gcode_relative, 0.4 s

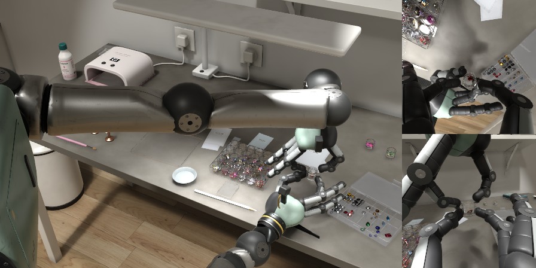R 706 222 86, 81 57 18, 58 -82 0, 17, tips 0 -18 144, 23 79 145, 0 17 146, -23 79 145. L 712 228 102, 0 -1 -100, 94 -33 0, 27, tips 0 24 129, 23 -98 133, 0 -21 131, -23 -98 133. Camera 283 -529 860, 17 78 -60, 97 -24 -4

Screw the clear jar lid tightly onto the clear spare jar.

T1 G91 G1 X0.0 Y0.0 Z0.0 A0.0 B0.0 C0.0 S2.9
T2 G91 G1 X0.2 Y0.3 Z-1.8 A0.0 B0.0 C0.0 S26.9
T2 M100 (thumb) 0.0 -1.4 -0.1
T2 M100 (index) 0.0 -1.1 -2.0
T2 M100 (ring) 0.0 -1.1 -2.0
